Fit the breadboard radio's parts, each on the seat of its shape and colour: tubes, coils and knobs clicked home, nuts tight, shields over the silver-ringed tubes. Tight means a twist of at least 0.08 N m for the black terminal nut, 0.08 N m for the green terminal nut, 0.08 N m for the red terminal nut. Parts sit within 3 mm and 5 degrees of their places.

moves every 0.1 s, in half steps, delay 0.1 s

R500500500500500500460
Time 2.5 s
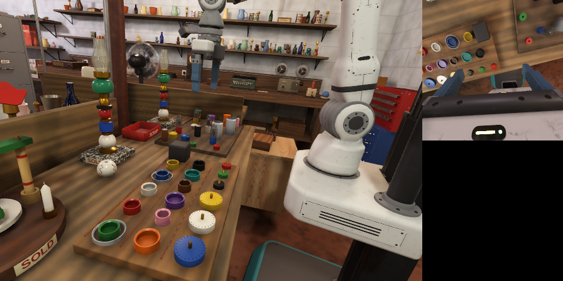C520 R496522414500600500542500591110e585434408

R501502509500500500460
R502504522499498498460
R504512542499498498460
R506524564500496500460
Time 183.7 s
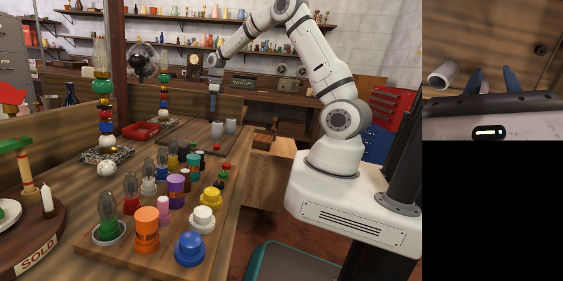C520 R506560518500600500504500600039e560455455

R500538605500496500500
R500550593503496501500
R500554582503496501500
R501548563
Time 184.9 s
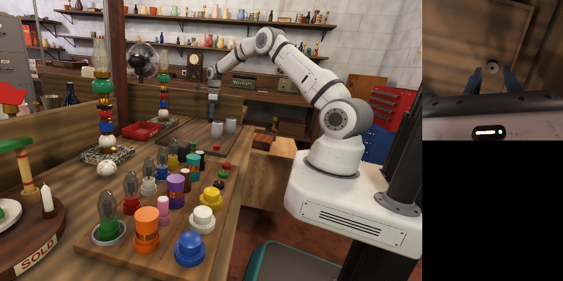C520 R506576548500600500500500600039e554480477

R502536499
R500528500
R500516500
hold
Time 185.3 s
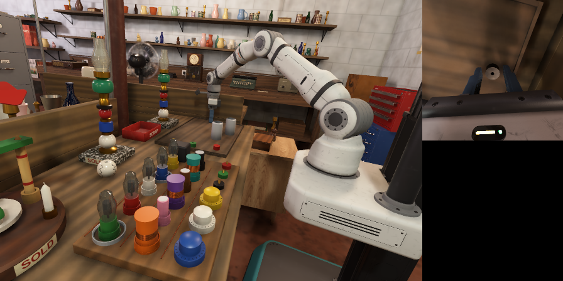C520 R506583548500600500500500600039e554483479

hold
R500498500501498502461
hold
R500500500500500500500
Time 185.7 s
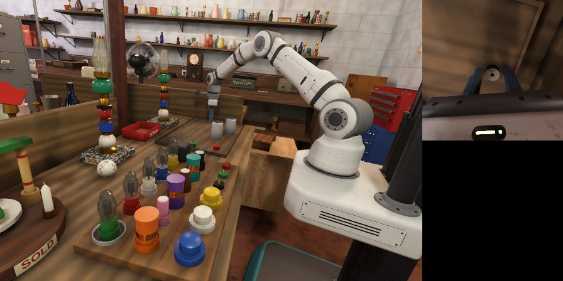C520 R506583548500600500499500600039e554483479

hold
hold
hold
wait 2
R501480497500498500500
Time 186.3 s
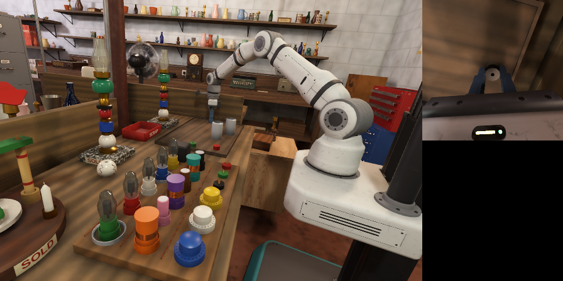C520 R506583548500600500499500600026e553483479

R501458495500494500500
R501434478500488500500
R501424455500480500500
R500428427500474500500
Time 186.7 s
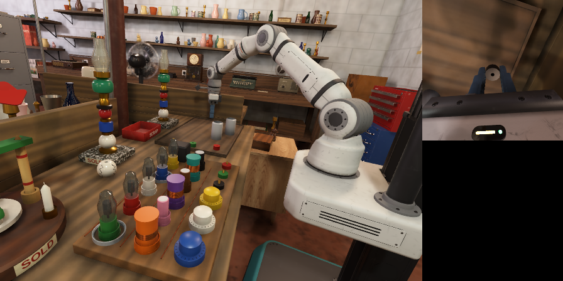C520 R506574545500600500493500600026e555478476

R502440407500472500500
R503456393500472500500
R503468389499474498500
R503476386497474499500
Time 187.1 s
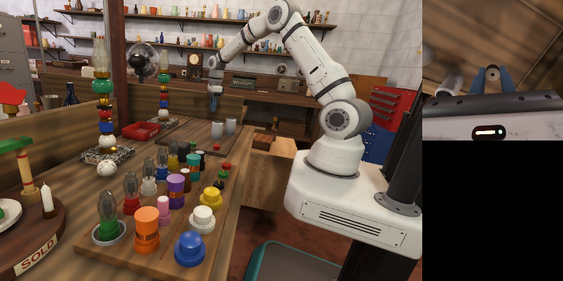C520 R507561522500600501471499596026e559458458

R503482386497472499500
R503486386500472500500
R503490386500472500500
R503492386498472501500
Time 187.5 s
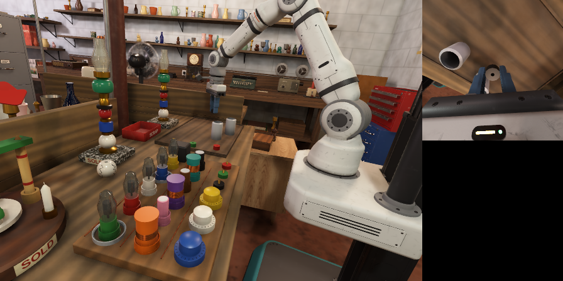C520 R507558501500600501454499589026e563450447

R503494386497472499500
R502494384499472498500
R502496384500472500500
R503494386498472501500
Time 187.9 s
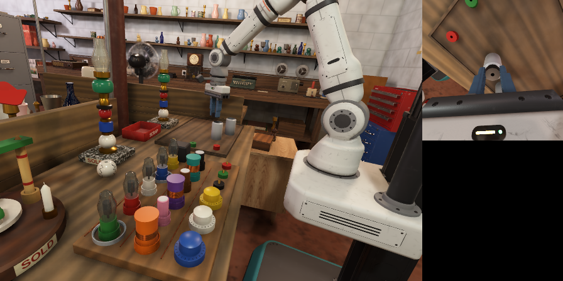C520 R508557476500600501437500577026e567443433

R503494386497474499500
R502496387497474499500
R502496387500472500500
R503494386500472500500
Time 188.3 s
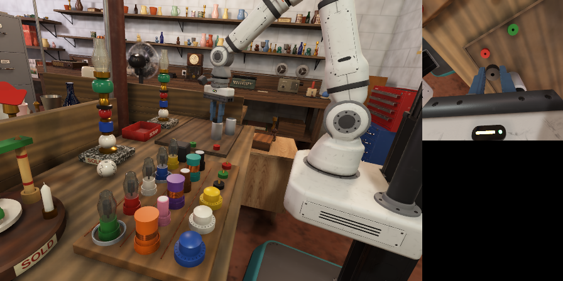C520 R508556452500600500422500563026e572438422

R502496384498472501500
R501498385498472501500
R502500387497472499500
R502504387497472499500
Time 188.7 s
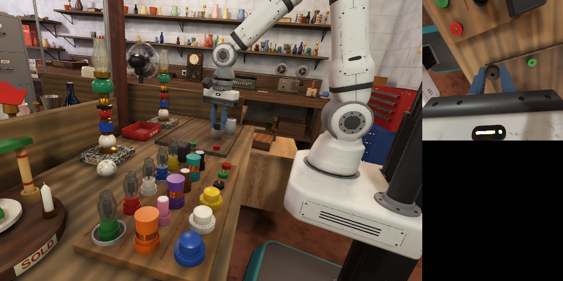C520 R509556427500600501411499546026e577436413

R502506387498474501500
R499510386500474500500
R499516386499472498500
R500526388497472499500
